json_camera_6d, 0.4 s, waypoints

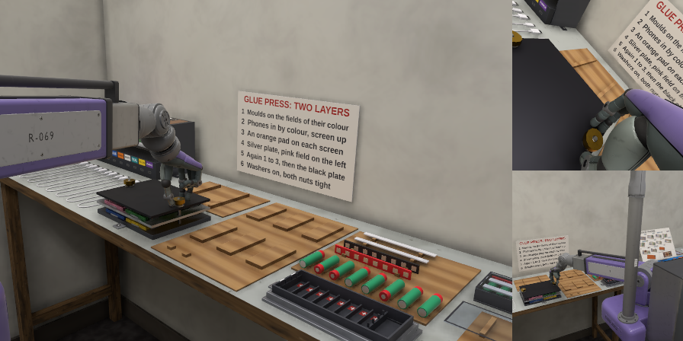R -183 65 1109, -2 96 27, 46 -23 86, 37, tips 15 21 122, 24 74 123, 6 74 123, -8 31 78, -18 32 70. Base. Camera 1237, 2 -96 -27
{"arm": {"position": [-0.183, 0.065, 1.109], "rotation": [-0.887, -0.142, 0.439, 0.461, -0.229, 0.857], "gripper": 0.037, "thumb": [0.015, 0.021, 0.122], "index": [0.024, 0.074, 0.123], "middle": [0.006, 0.074, 0.123], "ring": [-0.008, 0.031, 0.078], "little": [-0.018, 0.032, 0.070]}, "base": [0.000, 0.000, 0.000]}

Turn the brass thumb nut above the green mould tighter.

{"arm": {"position": [-0.184, 0.066, 1.109], "rotation": [-0.886, -0.143, 0.440, 0.462, -0.229, 0.857], "gripper": 0.035, "thumb": [0.015, 0.022, 0.122], "index": [0.024, 0.072, 0.123], "middle": [0.006, 0.072, 0.123], "ring": [-0.008, 0.031, 0.077], "little": [-0.018, 0.032, 0.071]}, "base": [0.000, 0.000, 0.000]}
